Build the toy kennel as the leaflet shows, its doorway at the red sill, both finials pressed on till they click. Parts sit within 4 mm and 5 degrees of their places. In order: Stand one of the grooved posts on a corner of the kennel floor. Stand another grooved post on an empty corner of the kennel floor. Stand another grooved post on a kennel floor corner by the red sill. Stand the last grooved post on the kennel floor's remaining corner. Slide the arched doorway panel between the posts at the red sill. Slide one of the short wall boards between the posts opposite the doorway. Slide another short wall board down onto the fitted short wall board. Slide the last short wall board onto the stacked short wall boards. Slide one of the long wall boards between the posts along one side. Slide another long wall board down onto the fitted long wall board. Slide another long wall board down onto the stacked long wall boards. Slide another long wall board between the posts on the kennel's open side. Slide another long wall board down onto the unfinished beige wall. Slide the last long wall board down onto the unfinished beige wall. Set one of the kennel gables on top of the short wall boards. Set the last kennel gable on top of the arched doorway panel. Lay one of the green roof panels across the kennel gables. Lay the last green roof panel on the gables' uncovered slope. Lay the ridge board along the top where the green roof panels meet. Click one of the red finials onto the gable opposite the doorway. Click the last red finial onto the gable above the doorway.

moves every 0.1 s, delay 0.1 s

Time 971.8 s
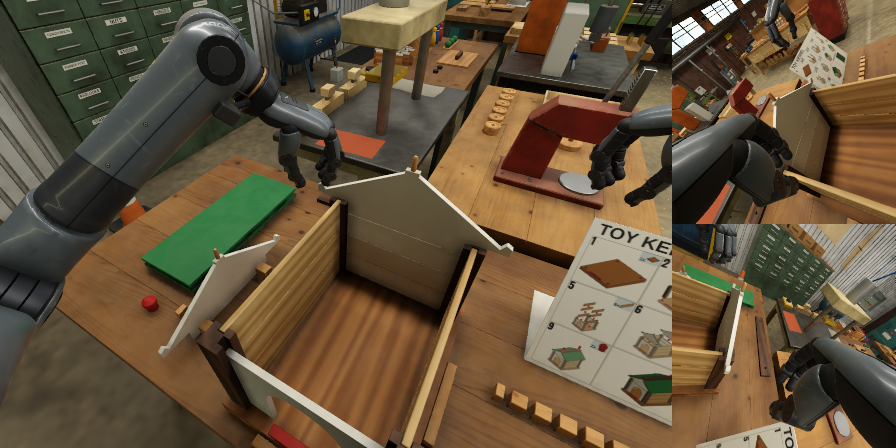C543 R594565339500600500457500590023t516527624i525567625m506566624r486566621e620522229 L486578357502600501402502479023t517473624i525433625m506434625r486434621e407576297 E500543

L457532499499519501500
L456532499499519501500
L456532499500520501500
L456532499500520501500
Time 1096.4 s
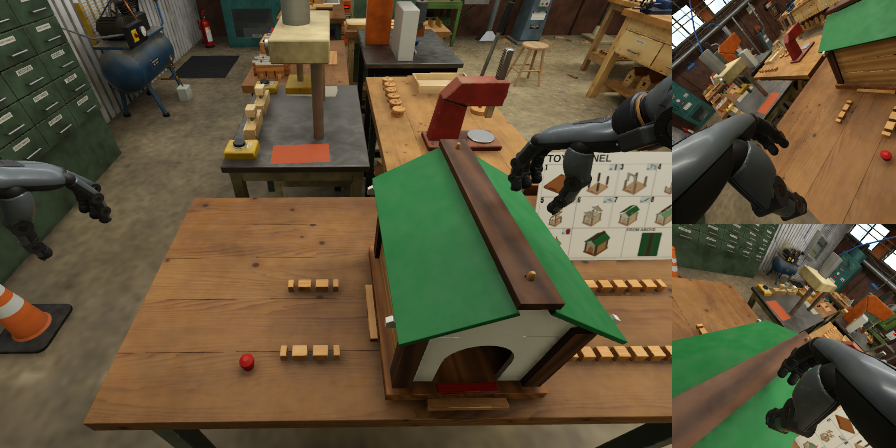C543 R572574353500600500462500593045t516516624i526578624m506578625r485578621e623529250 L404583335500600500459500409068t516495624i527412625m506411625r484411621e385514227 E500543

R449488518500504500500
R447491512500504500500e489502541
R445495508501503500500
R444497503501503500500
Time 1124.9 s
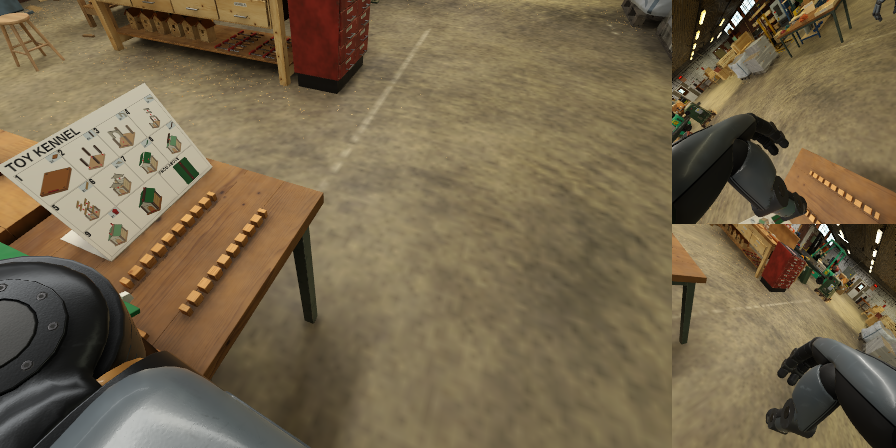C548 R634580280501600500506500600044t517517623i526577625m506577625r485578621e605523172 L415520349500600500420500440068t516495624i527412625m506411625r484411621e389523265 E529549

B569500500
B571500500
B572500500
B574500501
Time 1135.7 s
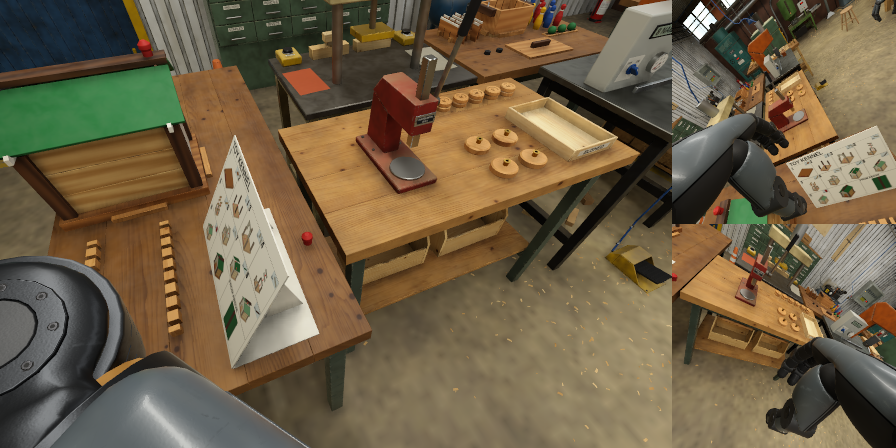C548 R634580280501600500505500600044t517517623i526577625m506577625r485578621e606523172 L414521348500600500420500440068t516495624i527412625m506411625r484411621e389523264 E529549

R502500499 L503500501
hold
L501499500
hold
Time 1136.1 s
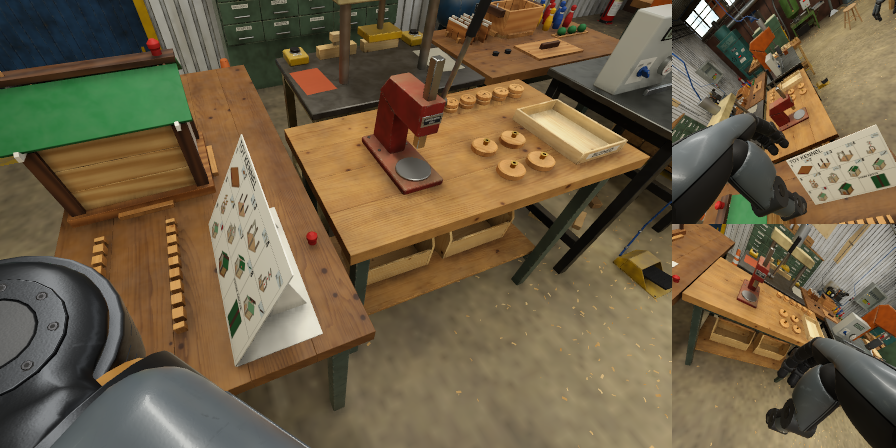C548 R634580280501600500505500600044t517517623i526577625m506577625r485578621e605523172 L415520349500600500420500440068t516495624i527412625m506411625r484411621e389523265 E529549

hold
L511500507500504500500i500501500m500502500r500502500
L524500514500509500500t500494500i499506500m500507500r501507500
L537500521500513500500t500493500m500507500
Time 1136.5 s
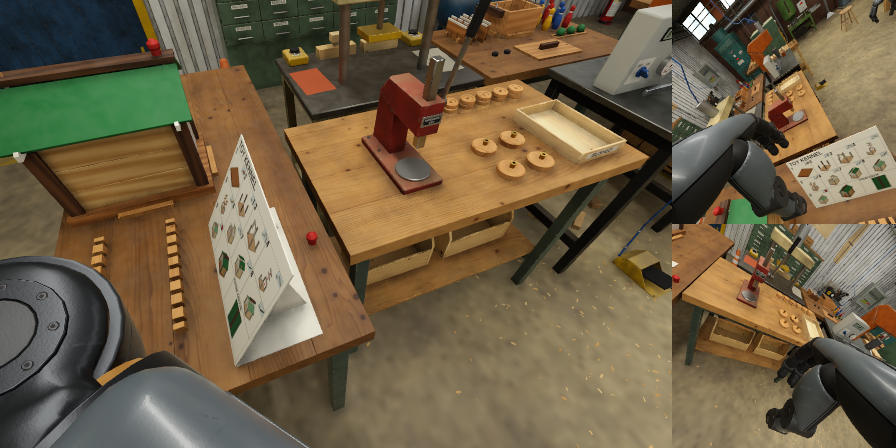C548 R634580280501600500505500600044t517517623i526577625m506577625r485578621e605523172 L420520351500600500416500445064t516494624i527413625m506413625r484413621e389523269 E529549

L544500525500515500500t501494500i500503500m500501500
L547501527500517500500t501500500i500501500m500502500
L548500527500517500500t500497500i500505500m500505500r500505500
L548500527500517500500t500496500
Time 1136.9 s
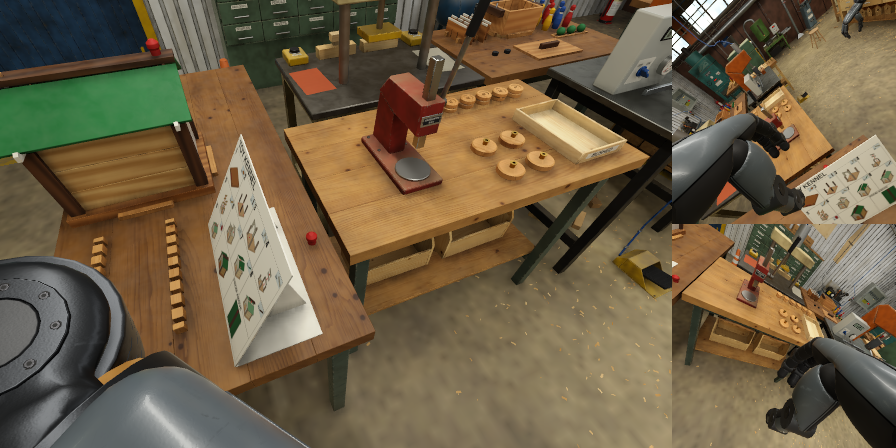C548 R634580280501600500505500600044t517517623i526577625m506577625r485578621e605523171 L439520362500600500406500467055t517489624i527418625m506418625r484419621e393522288 E529549

L548500527500517500500
L548501527501517499500i500502500r500501500
L547504526501518499500t500488499i499507499m500504499
L540513523500518500500t500498500i500502500m500501500
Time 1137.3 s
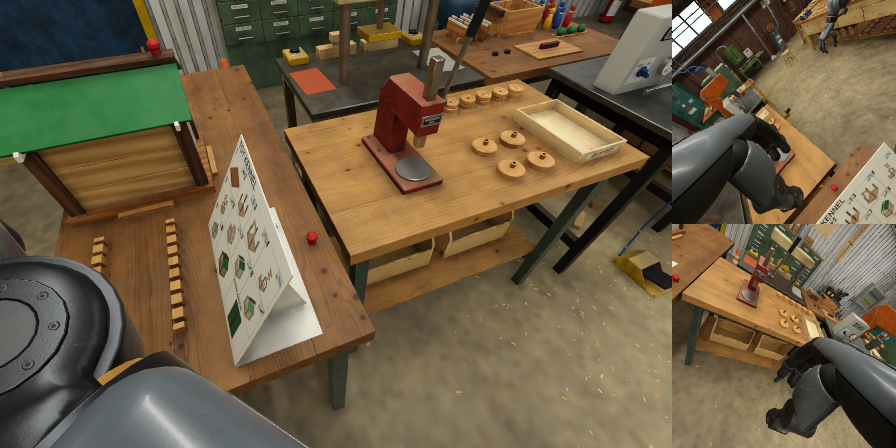C548 R634580280501600500505500600044t517517623i526577625m506577625r485578621e605523171 L460521374500600500400500493043t517483624i526424625m506422625r485422621e405524310 E529549

L532525518500518500500t500501500i500499500
L520539512500518500500
L511549506501518500500i500498500m500499500e501509505
L506553503501518500500
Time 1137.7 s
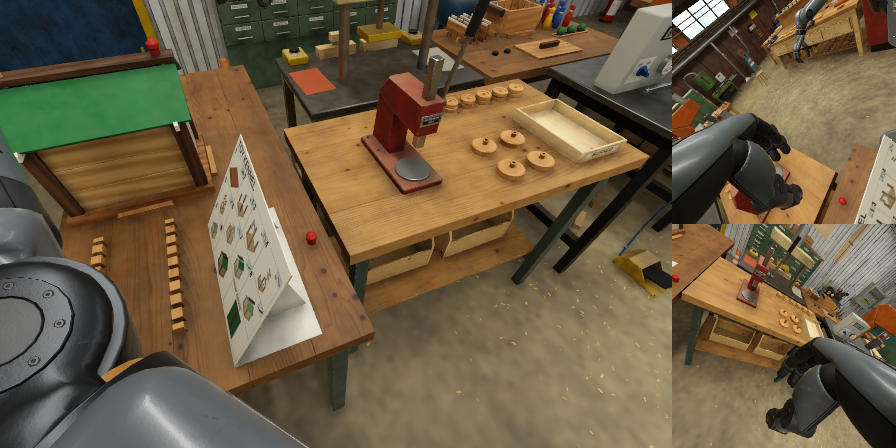C548 R634580280501600500505500600044t517517623i526577625m506577625r485578621e605523171 L470537380500600500402500520044t517484624i526423625m506422625r485422621e411528318 E529549

L505554503500517500500t500501500
L506554504500517500500
L507554504500517500500
L507554504500517500500
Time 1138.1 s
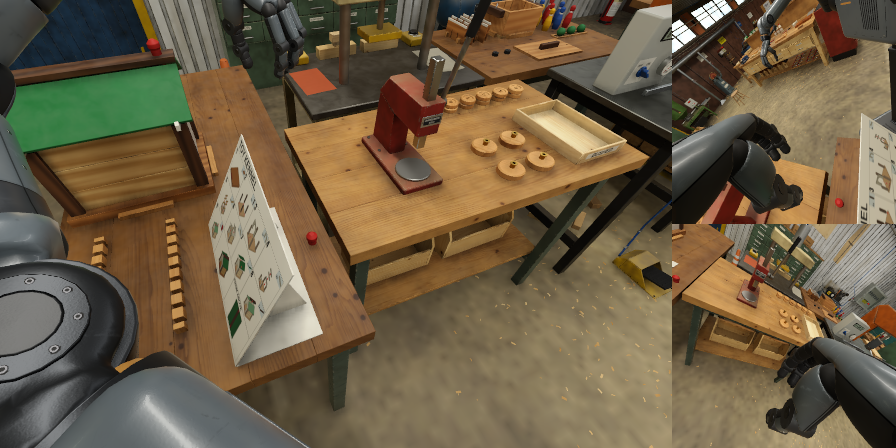C548 R634580280501600500505500600044t517517623i526577625m506577625r485578621e605523172 L473560381500600500411500545045t517484624i526422625m506422625r485422621e412534321 E529549

L507554503500517500500e509515511
L506554503500517500500e511515511
L506554503500517500500
L506554504500517500500
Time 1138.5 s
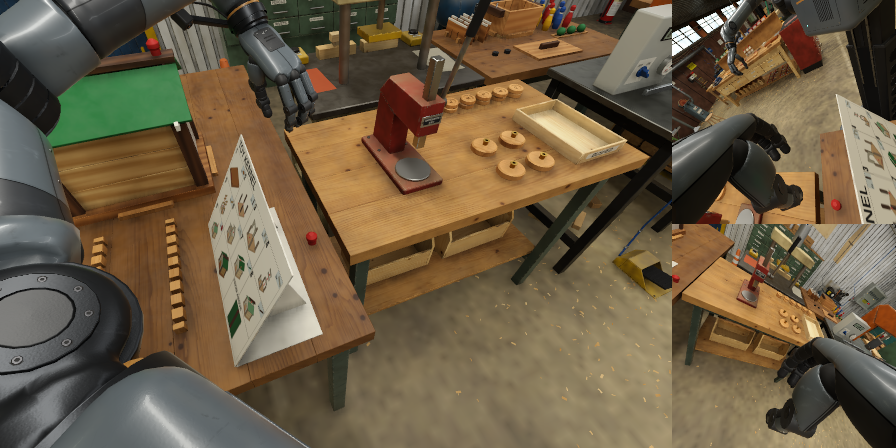C548 R634580280501600500505500600044t517517623i526577625m506577625r485578621e605523172 L475584383500600500425500566045t517484624i526422625m506422625r485422621e417541326 E529549

L506554504500517500500
L506554504500517500500
L507554504501517500500e520520511
L507554503501517500500
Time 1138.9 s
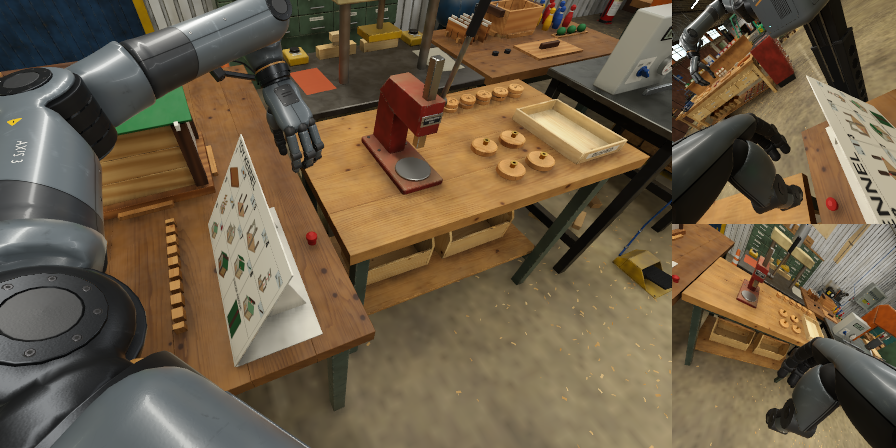C548 R634580280501600500505500600044t517517623i526577625m506577625r485578621e605523171 L478608384500600500444501583046t517484624i526422625m506422625r485422621e425551331 E529549

L506553503501517500500
L506554503500517500500
L506554504500517501500
L507553504501517501500
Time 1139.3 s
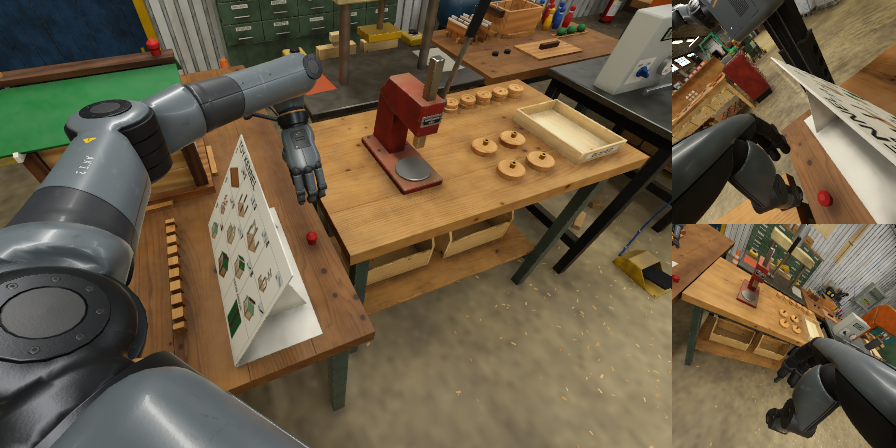C548 R634580280501600500505500600044t517517623i526577625m506577625r485578621e605523172 L481631386500600499467501595046t517484624i526422625m506422625r485422621e438563335 E529549

L507551503501516500500
L505547503501513500500
L503542503501509500500
L502531502501505500500
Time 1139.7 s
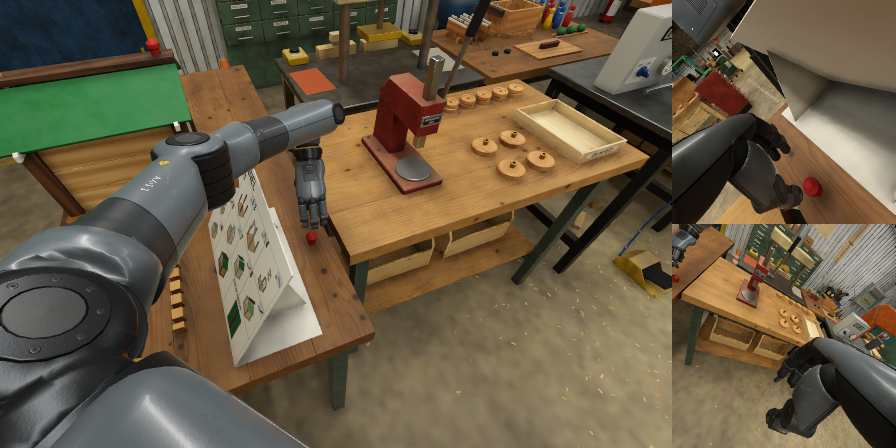C548 R634580280501600500505500600044t517517623i526577625m506577625r485578621e605523171 L483652387501600499486501599046t517484624i526422625m506422625r485422621e458574335 E529549

L501517500e535511493
L500506500e513507496
hold
hold
